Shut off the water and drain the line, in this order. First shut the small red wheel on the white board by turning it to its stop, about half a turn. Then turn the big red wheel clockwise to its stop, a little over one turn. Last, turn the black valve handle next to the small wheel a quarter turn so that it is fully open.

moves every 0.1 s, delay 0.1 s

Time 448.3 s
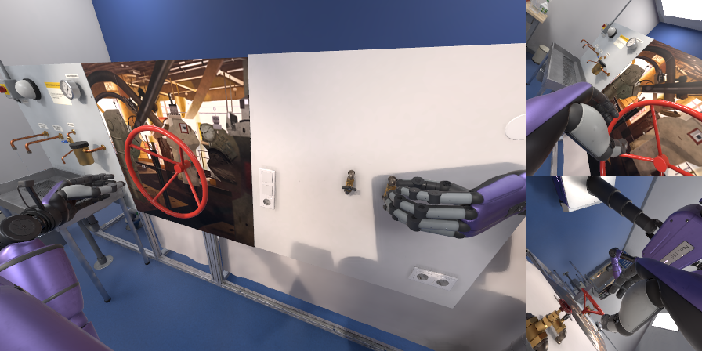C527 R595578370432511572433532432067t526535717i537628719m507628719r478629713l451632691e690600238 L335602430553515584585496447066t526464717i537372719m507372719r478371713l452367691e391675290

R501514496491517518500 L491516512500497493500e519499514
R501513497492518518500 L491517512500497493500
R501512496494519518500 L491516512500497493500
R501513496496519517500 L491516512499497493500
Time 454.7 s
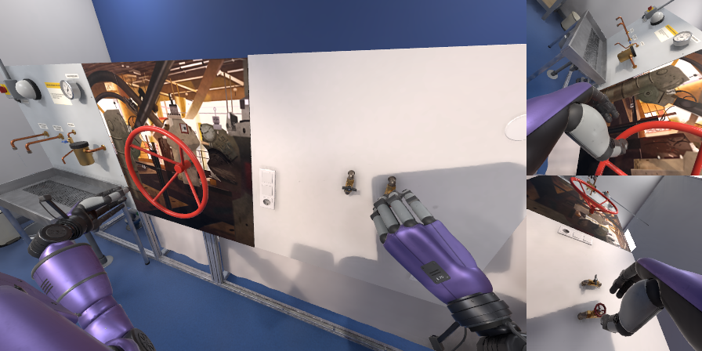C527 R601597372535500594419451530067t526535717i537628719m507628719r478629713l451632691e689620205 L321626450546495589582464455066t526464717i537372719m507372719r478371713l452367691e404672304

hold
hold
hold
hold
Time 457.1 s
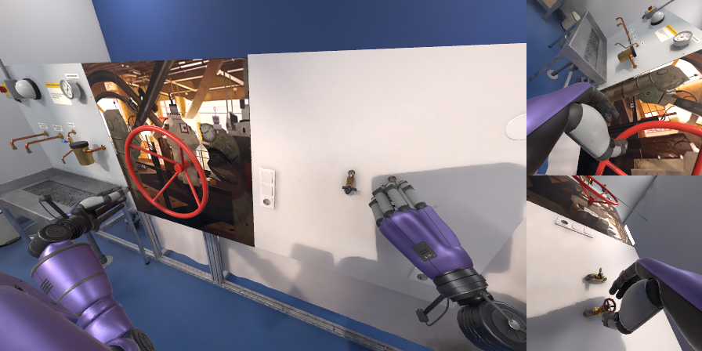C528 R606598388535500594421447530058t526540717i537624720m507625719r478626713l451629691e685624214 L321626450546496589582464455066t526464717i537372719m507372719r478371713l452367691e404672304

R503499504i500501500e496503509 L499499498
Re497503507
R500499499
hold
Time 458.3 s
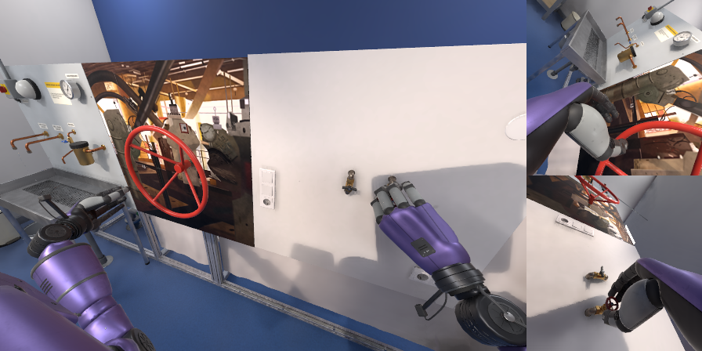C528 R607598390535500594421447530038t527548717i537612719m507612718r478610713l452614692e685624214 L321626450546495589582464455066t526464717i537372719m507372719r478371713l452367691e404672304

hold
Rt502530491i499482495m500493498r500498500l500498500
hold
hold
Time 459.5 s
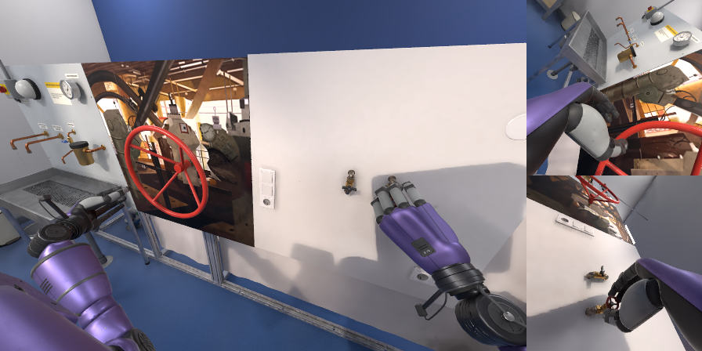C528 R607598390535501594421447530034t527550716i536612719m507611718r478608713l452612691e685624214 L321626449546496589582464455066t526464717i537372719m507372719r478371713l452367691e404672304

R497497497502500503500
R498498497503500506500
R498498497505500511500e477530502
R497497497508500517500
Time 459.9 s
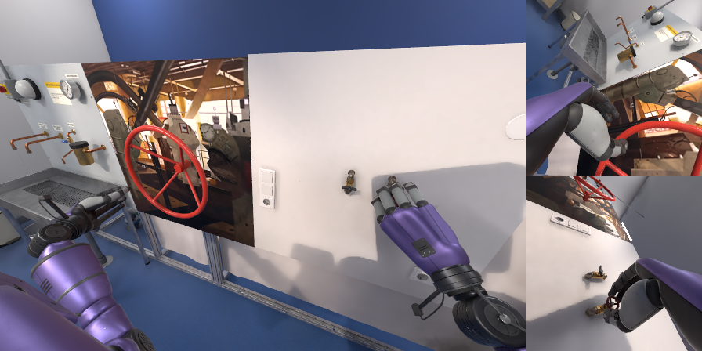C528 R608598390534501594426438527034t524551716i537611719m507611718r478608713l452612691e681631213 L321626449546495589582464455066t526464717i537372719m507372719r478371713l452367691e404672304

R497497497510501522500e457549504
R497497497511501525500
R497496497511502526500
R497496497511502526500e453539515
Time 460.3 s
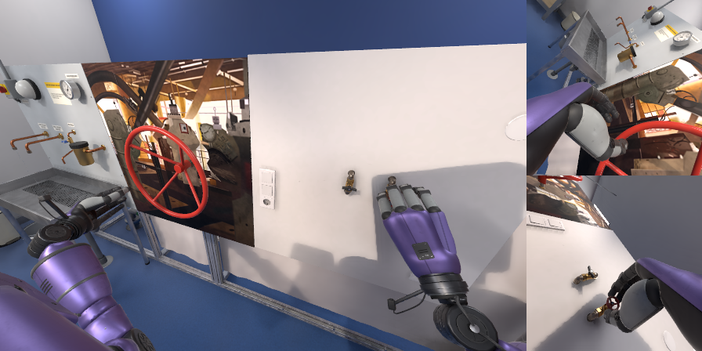C528 R607598390533501595454413517034t524551716i537611719m507611718r478608713l452612691e664649212 L321626449546496589582464455066t526464717i537372719m507372719r478371713l452367691e404672304

R497496496511503526500e455533518
R498496496511503526500
R498496496511502526500t507529491m501493497
R498496496510502526500
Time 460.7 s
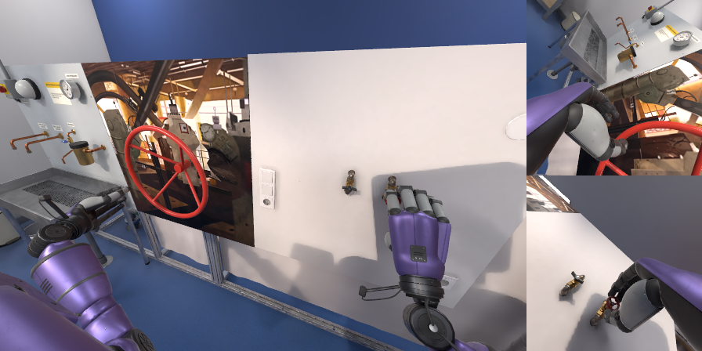C528 R607598390533500594487401505034t524551716i537611719m507611718r478608713l452612691e651659215 L321626449546496589582464455066t526464717i537372719m507372719r478371713l452367691e404672304

R498495496510502526500
R498495496510502526500
R498496496510502526500
R498496496510502526500e450514524
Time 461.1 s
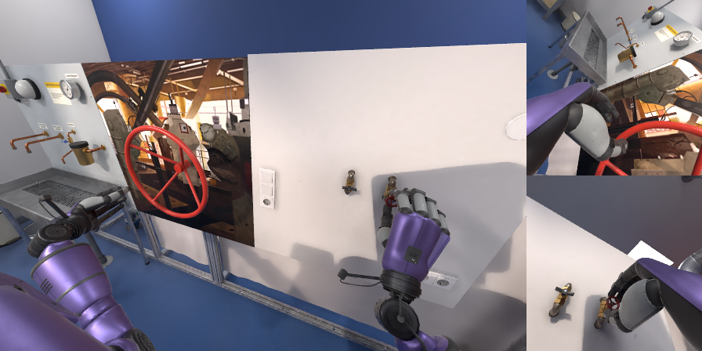C528 R607598390533500594526404491033t525551716i537611719m507610718r478608713l452612691e632668220 L321626449546496589582464456066t526464717i537372719m507372719r478371713l452367691e404672304

R499495495510502526500e462506528
R499495495510502527500e482496535
R499496495509502527500e485494536
R499496495509501526500e482494533
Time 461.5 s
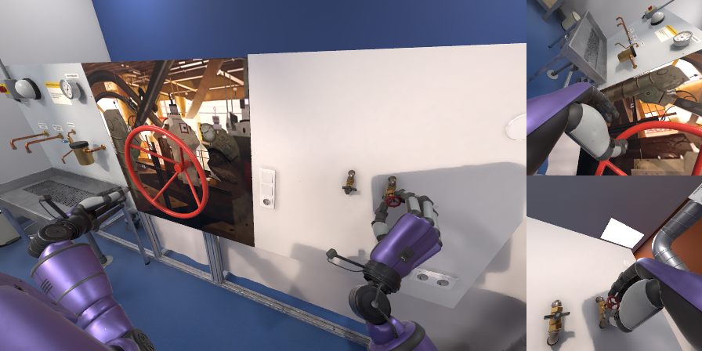C528 R607597390534499594561424477033t525551716i537611719m507610718r478608713l452612691e618671229 L321626449546496589582464456066t526464717i537372719m507372719r478371713l452367691e404672304

R499495495509501526500e478495530
R500495495509501526500e481493531
R500496495508501526500e480493529
R500496495508501526500e471496525
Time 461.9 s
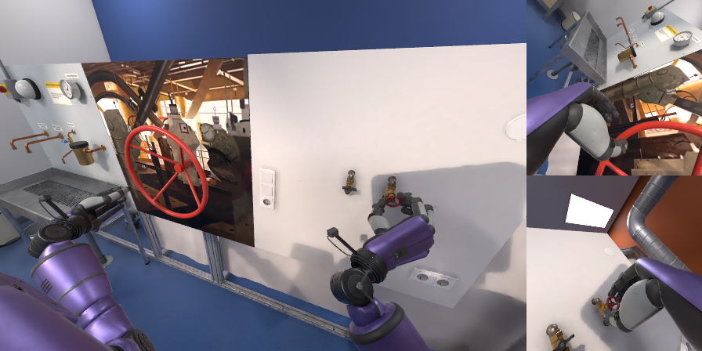C528 R607597390534498594585457469033t526551716i537610719m507610718r478608713l452612691e611669240 L321626449546496589582464456066t526464717i537372719m507372719r478371713l452367691e404672304

R500496495509501527500e462499520
R500497494509501527500e458499518
R500497494509501526500e471495520
R500497494509501526500e494487527
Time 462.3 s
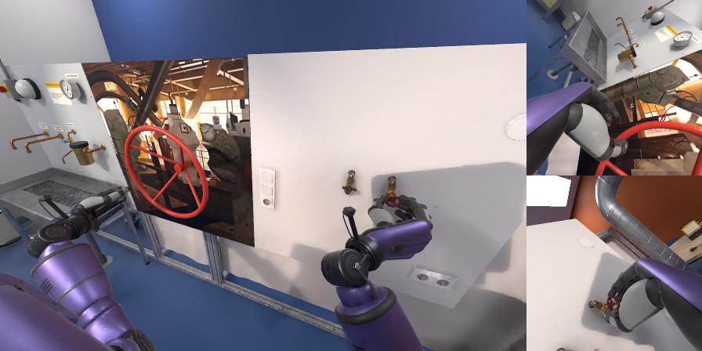C528 R608597390534499594594503466033t525551716i537610719m507611718r478608713l452612691e594668249 L321626449546496589582464456066t526464717i537372719m507372719r478371713l452367691e404672304

R500498495509501526500t506529492e508483530
R500498495509500526500e508484527
R500498494509500527500e507485524
R501498494508500526500e506486522
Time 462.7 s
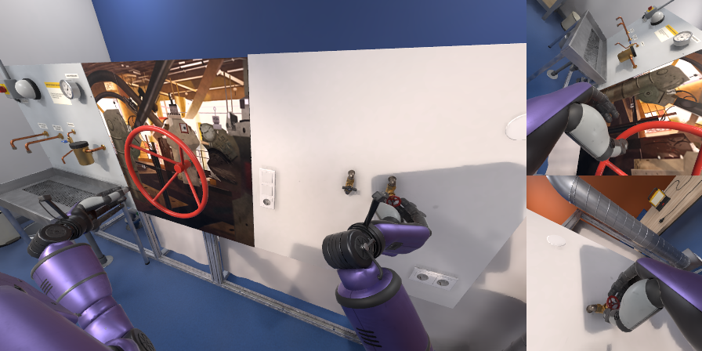C528 R608597390535498594584544470033t526552717i537611719m507611718r478608713l452612691e596663259 L321626449546495589582464455066t526464717i537372719m507372719r478371713l452367691e404672304

R501498495508500525500e508486519
R500498495507500523500e510488516
R500498495506499520500e500493510
R499499495505499517500e480501503
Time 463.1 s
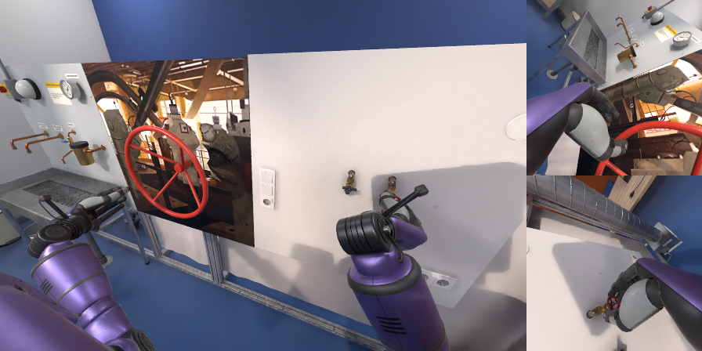C528 R608597390535499594564573477032t525552716i537609718m507611718r478608713l452612691e597659264 L321626449546496589582464455066t526464717i537372719m507372719r478371713l452367691e404672304

R499500494504500514500t507528492i499486496m500491497e468505498
R498500493504500511500e468505498
R498501493503501508500t511527492e476504498
R498501493502501505500t507528492m501493498e484502499
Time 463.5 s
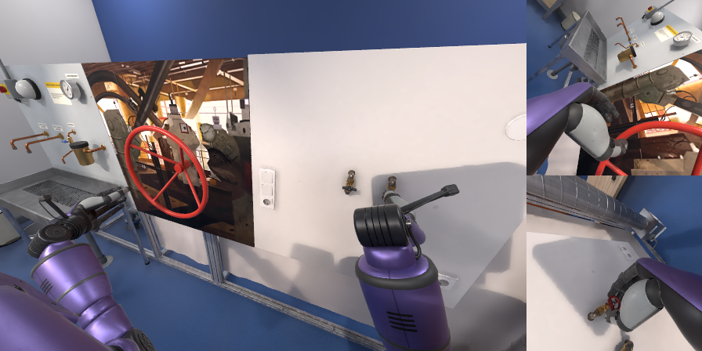C528 R609596390534500594552584482031t523553716i537608718m507611718r478608713l452612691e586661263 L321626449546496589582464455066t526464717i537372719m507372719r478371713l452367691e404672304

R497501493501501503500
Rt499530490i499484495m501490497r500497500l500497500
Rt502530490m500490497
R496501494500500501500
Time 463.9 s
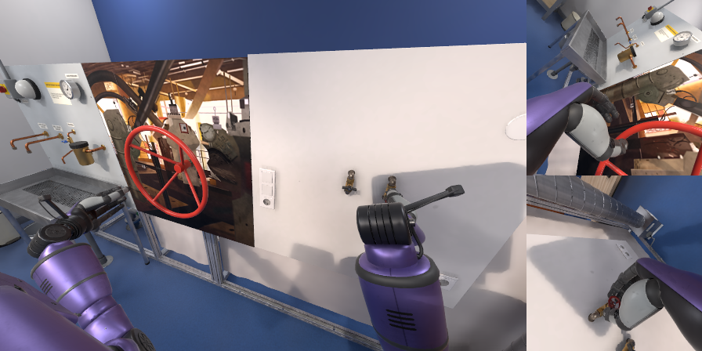C528 R609596390535500594550585482028t528555716i538607718m507611719r478606713l452610691e584661263 L321626449546496589582464455066t526464717i537372719m507372719r478371713l452367691e404672304

R499499498500500500500
hold
R499500496t501528491i498484496m501490497r500499500l500498500
hold
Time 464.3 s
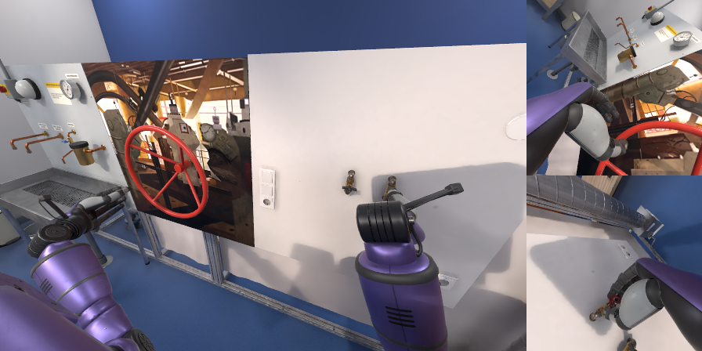C528 R609596391535499594550585482022t528559715i538605718m507608718r478605713l452609691e584660264 L321626449546496589582464455066t526464717i537372719m507372719r478371713l452367691e404672304

Rt501523493i499487496m500492497r500499500 Lt500498500i500501500m500502500r500502500l500501500
Rt500510497i500495498m500497499l500501500 L501499503t500490500i500510500m500510500r500511500l500510500
Rt501500500i500501500m500501500r500501500l500502500 L503499508t500489500i500511500m500511500r500511500l500511500
Rt500499500i500503500m500503500r500503500l500504500 L507499516t500499500i500499500m500499500r500504500l500505500
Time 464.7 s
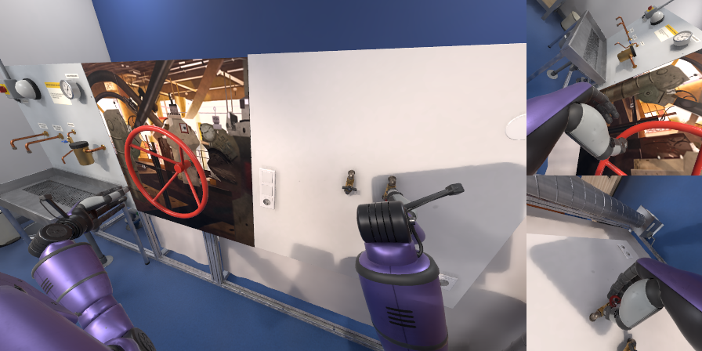C528 R610596391535499594550585482023t528557716i538605718m507608719r478604713l452608691e584660264 L322626451546495588582464455055t526459717i537377719m507378719r478377713l452373692e404672304

Rt500498499i500503499m500504499r500505500l500504500 L510500522t501490498i500503499m500501499r500502500l500503500
Rt500498499i500504499m500504499r500505500l500505500 L513499526t500499500i500503500m500502500
Rt499489500i500513500m500511499r500514500l501515500 L514498525i500503501m500504501
Rt498483501i499518501m500514500r500515500l501515500 L512498521t499502502i500502501m500503501r500501500
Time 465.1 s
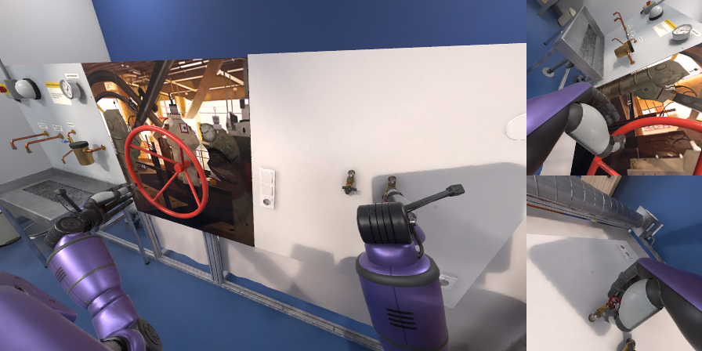C528 R609596390535500594550585482033t529553716i538610718m507614718r478610713l452613692e584660264 L326626461547495588582464454044t527452717i537382719m507381719r478381713l452378692e406670309

Rt497484502m500511501r500514500l500514500 L510498516t500493499i500503499m500501499r500504500l500504500
Rt499493501i499506501m500504501 L507499511500499500500t500500501i500503500m500502500r500502500l500502500
Rt500500501i500500501 L504499506t500496500i500505500m500505500r500505500l500506500
R498500496499500498500e508499501 L501498502t500498501i500503501m500504501r500505500l500506500
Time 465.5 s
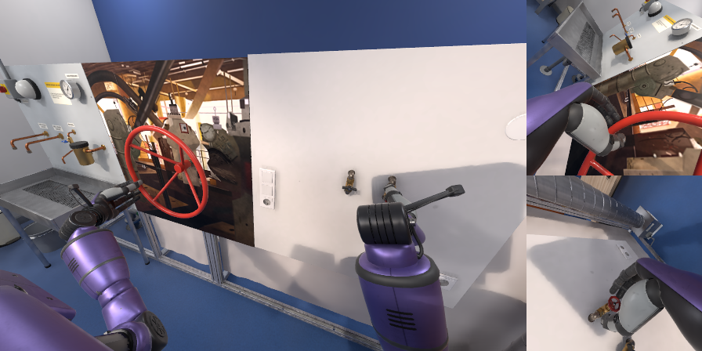C528 R609596390535500594550585482063t526537717i537626719m507626719r478626713l452630692e584661264 L330626468547495588582465455041t526451717i537384719m507383719r478384713l451381692e408668313

R495501492498500496500i500499500e516499500 Lt500495500i500505500m500505500l500506500
R495500490496500490500e532497500 Lt500495500i500505500m500505500r500505500l501506499
R496499491494500484500e541495501 Lt500495500i500506500m500505500r500505500l501506500
R497499491492500480500e527499496 Lt500496500i500506500m500505500r500505500l500506500
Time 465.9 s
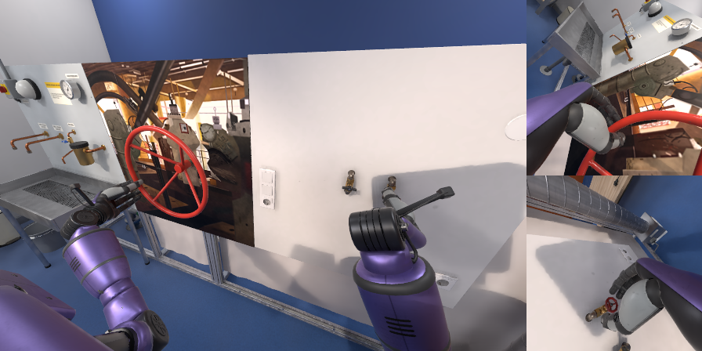C527 R608597387535500594559578478061t527538718i537625719m507625719r478626713l452630692e591661263 L330626468546495588582464455029t527445718i536390720m507390719r478390713l452389691e409667314

R496500490491499477500e506507488 Lt500495500i500506500m500505500r500505500l500505500
R494499488491499475500e494513482 Lt500495500i500506500m500505500r500505500l500506500
R495499488491500475500e500512482 Lt500495500i500503500m500505500r500505500l500506500
R495499489491501475500e517505487 L500499499t500498499i500503499m500501499r500506500l500503500
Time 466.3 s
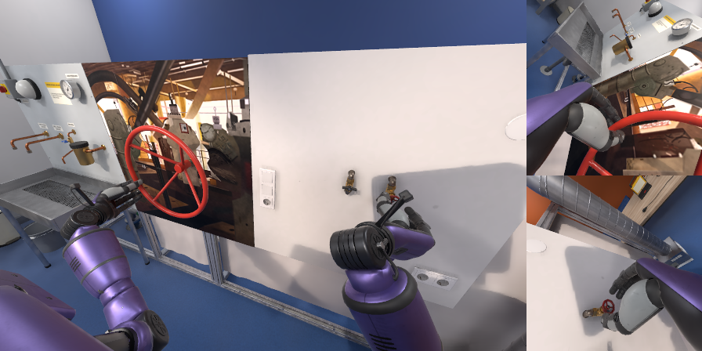C527 R606597383534501594582549470061t527538718i537625719m507625719r478626713l452630692e597663259 L330626468546495589582464455018t527440718i537396720m507395720r478397713l452396691e409667314

R495499491492501475500e530499490 Lt501485495i500509497m500504498r500504500
R495499493492500475500e534497492 Lt502472490i499516494m500507496r500504499
R495498496492499475500e535495493 Lt503466487i499519493m500509496r500506498
R494499497492499477500e532494495 Lt503468488
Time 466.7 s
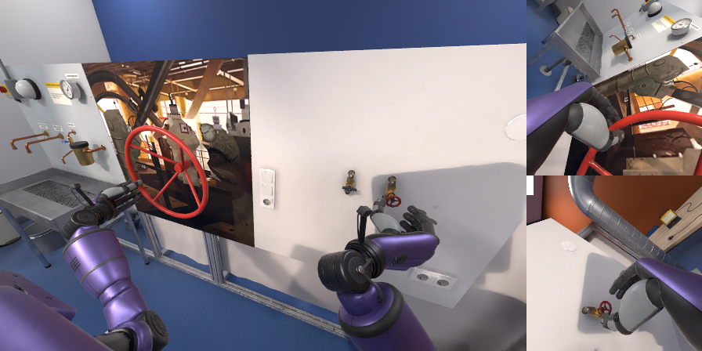C527 R604597380535501594593510465061t527538718i537625719m507625719r478626713l452630692e607664253 L330626469546495588582465455015t527438717i537398719m507396719r478399713l452398691e409667314

R494499498493499480500e528493496
R495499499495499486500
R498498500498499491500 Lr501506498
hold
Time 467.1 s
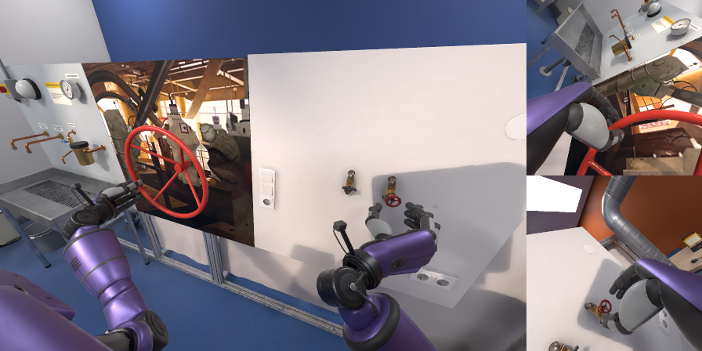C528 R602597379535500594592480466061t527538718i537625719m507625719r478626713l452630692e619662251 L330626469546495589582465455014t527437717i537398719m507397719r477400713l452398691e409667314

R499499499500499499500
hold
R499499498500500500500
Rt500503500i500497500m500498500r500497500l500499499
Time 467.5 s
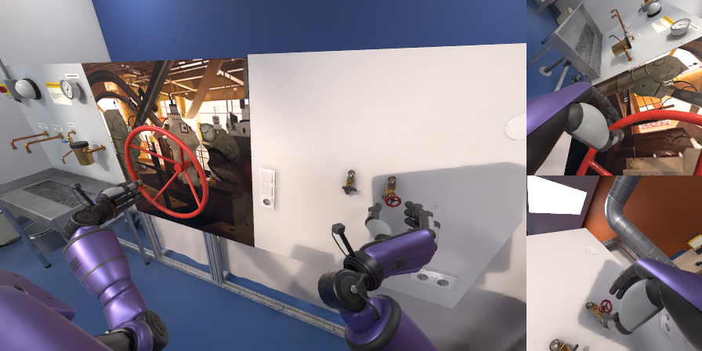C528 R602597379534500594592479466061t527538718i537625719m507625719r478626713l452630692e620662251 L330626469546495589582465455014t527437717i537398719m507397719r478400713l452398691e409667314

R499499499500500498500t500506500i500495500m500495500r500495500l500491499 L498494498501500501500
R498499499499500496500i500495500r500495500 L496488499502500504500
R497499500497500492500t499505500i500495500m500495500r500495500l500495500 L492474500504500510500
R496498500495500488500t499504500i500495500m500495500r500495500l500498500 L489459501507500516500i499519493r501506497
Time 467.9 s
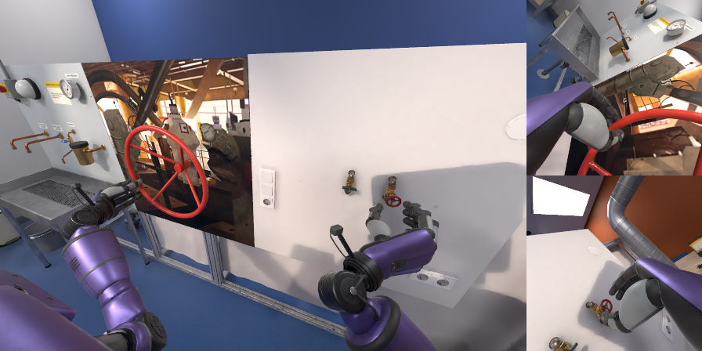C528 R601597380535500594590472467049t527544718i537619719m507620719r478620713l452622691e622661250 L329622469547497588585473454014t526437717i537398719m507397719r478400713l452398691e406668313

R495498500494500484500t500505499i500497500m500499500e511498494 L490447501509500521500
R494499501494499482500t500501500m500499500e509502489 L494439499510499524500
R493500501494499481500t500505499i500497500m500498500e515498491 L499435497511499526500
R493500501494499481500t500499500i500499500m500498500e522492496 L505435494512499526500
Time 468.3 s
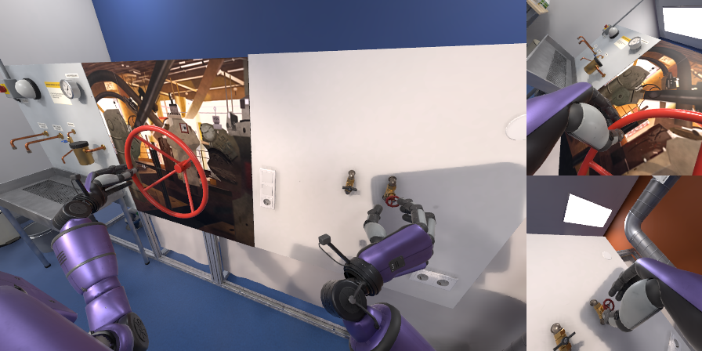C528 R600597381535501594581450470043t526548717i537616719m507618719r478617713l452621691e625661247 L327604470548502588588505452013t526437717i537398719m507397719r478400713l452398691e396667312

R492499501494499481500e524489498 L511438492512499525500
R491500502493499481500i500501500e524489499 L515441490512499525500e473494496
R490499502493499481500i500501500e524488499 L521443487513500525500e471494494
R490498502493499481500e524487500 L526445485513500524500
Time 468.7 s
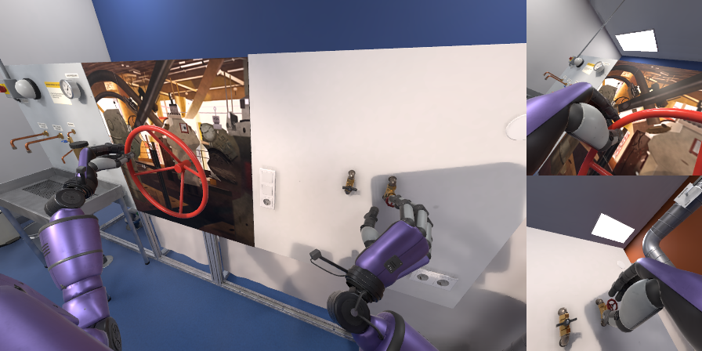C528 R596597382536500593563426476042t526548717i537615719m507616719r478617713l452621691e634658245 L333581468545509589577546456013t526437717i537398719m507397718r478400713l452398691e380665307

R488499503493498482500e523486500 L531449483513501524500
R487499504493498482500e522486501 L536452481512501525500
R486499504493498481500e521485502 L540457480512501525500
R484499505493498481500e519485503 L543462478512502525500
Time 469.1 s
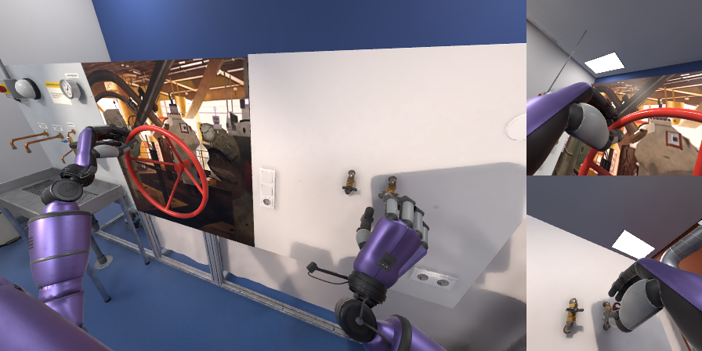C528 R590597384536500593535407486043t526547717i537616719m507616719r478617713l452621691e645652245 L349561462540513591548581467013t526437717i537399719m507398718r478401712l452398691e361660298

R481499506493498481500e516485505 L547467477512502525500
R477499507492498481500e513486508 L549472476512502524500
R475499508493498484500e507489512 L552479475512503525500
R474499509495498488500e501491514 L554484475511503525500
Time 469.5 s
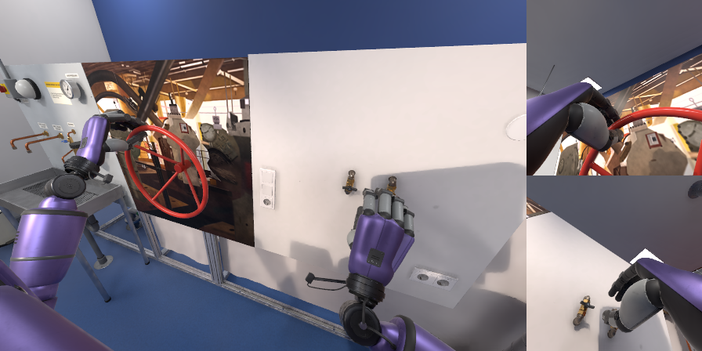C528 R580597388536500593509400497043t526547717i537616719m507616719r478617713l452621691e649647248 L369551454534514593512598481013t526437717i537399719m507398718r478401712l452398691e341652287

R477498507497498492500 L551491475510503523500e445455484
R483498505498498496500 L548496477508503522500e468471495
R487498503499498498500 L548501477508503522500e494492507
R490498501 L552507476508504524500e513509514
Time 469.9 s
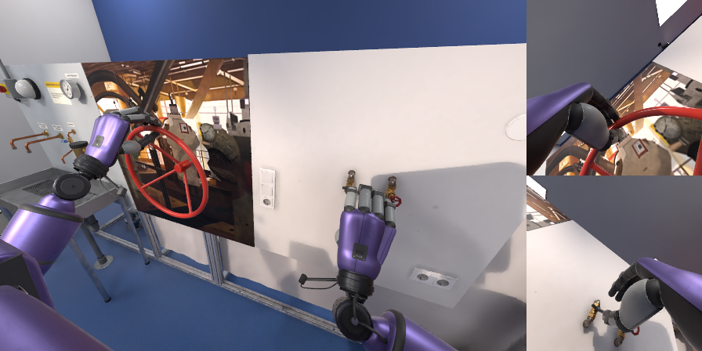C528 R572597391536500593500400500043t526547717i537616719m507616719r478617713l452621691e646646253 L388551447529513595477597494013t526437717i537398719m507398718r478401712l452398691e329643281

R494499500 L553514476509503526500e518514514
L552521476509503526500e517513511
L549527477509503526500e514511507
L545533479509503526500e511508505
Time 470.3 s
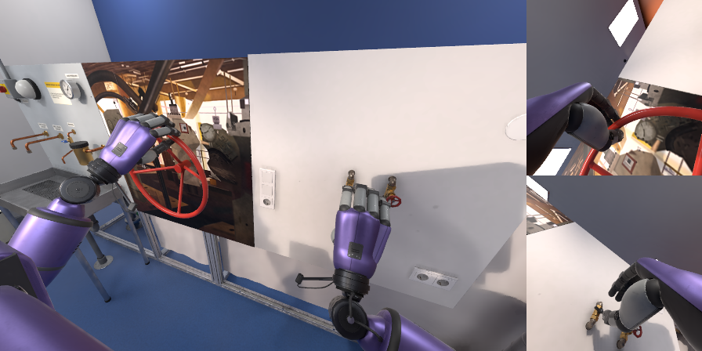C528 R571597392535500594500400500043t526547717i537616719m507616719r478617713l452621691e645646254 L408559440524510597441580506013t526437717i537398719m507398718r478401712l452398691e333648281

L542538480509504526500e506505503
L537543482508504526500t505470489m501507497l500501500e501502501
L533548484508503526500e498499500
L528552486507503526500e494496498
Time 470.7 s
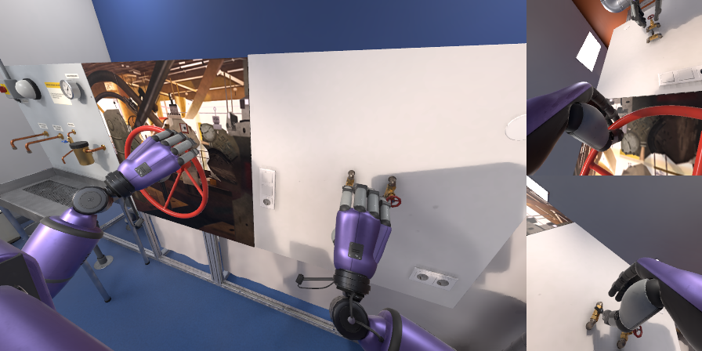C527 R571597392535500594500400500043t526547717i537616719m507616719r478617713l452621691e646646254 L424575434521504598415549516013t526437716i537398719m507398718r478402712l452399691e335650277

R499499499 L522556488507503527500e491493498
L516558491507503527500e488490499
L510560493507502527500e486488500
L503561496507502527500e485486501
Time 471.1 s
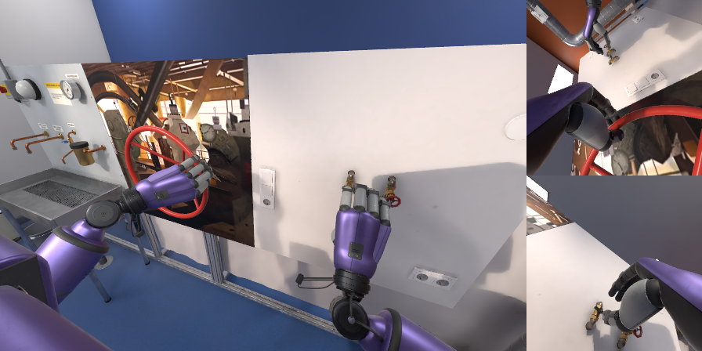C527 R570597392535500594500400500043t526547717i537616719m507616719r478617713l452621691e645646254 L432597431520498598403509520013t526436716i537398719m507397718r478402712l452399691e331648271

L497562499506501527500e483484503
L490562501506501527500e483483504
L483561504506501527500e483482505
L477559506506501527500e483481507
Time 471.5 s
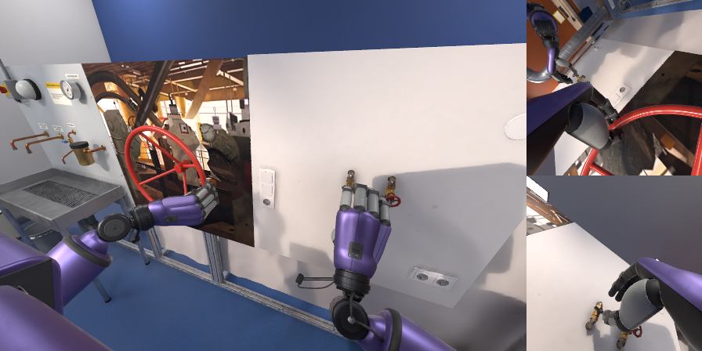C527 R570597392535500594500400500043t526547717i537616719m507616719r478617713l452621691e645646254 L431618432522493597406472519012t526436716i537397719m507397719r478401712l452399691e326644267

L471556508506500526500t505472490i498521493m500508497e484481510
L466553511506499526500
L460549513506499527500
L456544514506499527500
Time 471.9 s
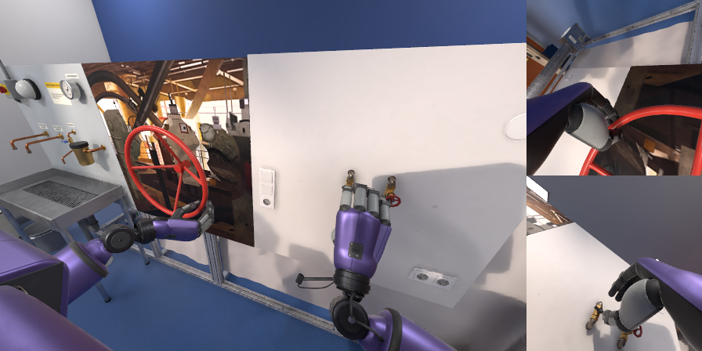C527 R570597392535500594500400500043t526547717i537616719m507616719r478617713l452621691e645646254 L419642436526488596428432511012t525434716i536397720m507396719r478400712l452399691e318635264

L451538516507498526500e491486514
L448533518507498526500e485476518
L444527519507498526500e478461526
L442520519507498526500e477456529
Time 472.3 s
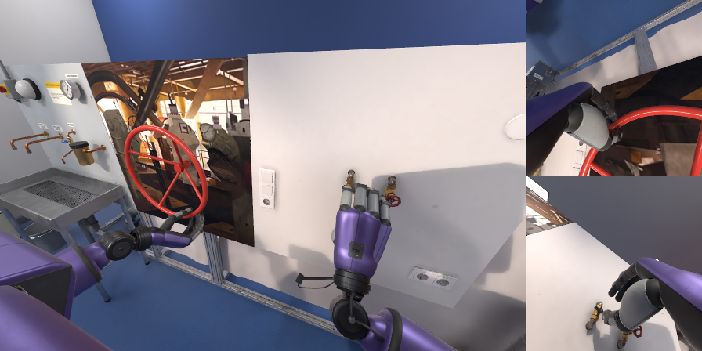C527 R570597392535500594500400500043t526547717i537616719m507616719r478617713l452621691e645646254 L404655442531485594456410500012t525434716i536397720m507396719r478399713l452399691e313628265

L441513520507497526500t505471489i500520493r501504499e484464527
L440506520507497526500e489471525
L440500520508497526500e494480521
L440493520508497526500e495483519
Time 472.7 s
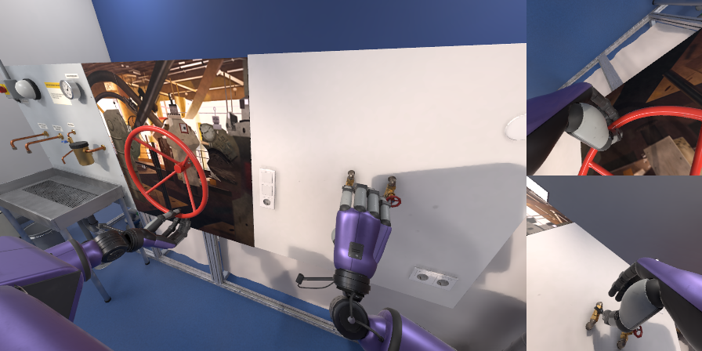C528 R570597392535500594500400500043t526547717i537616719m507616719r478617713l452621691e646646253 L379661451537485591499401484011t525434716i537397720m507396719r478398713l452399691e303610271

L441487519508497526500e497487517
L442481519509496525500e497487517
L444475518510496525500e499490516
L447469516510496525500t505472490r501506498e498487516
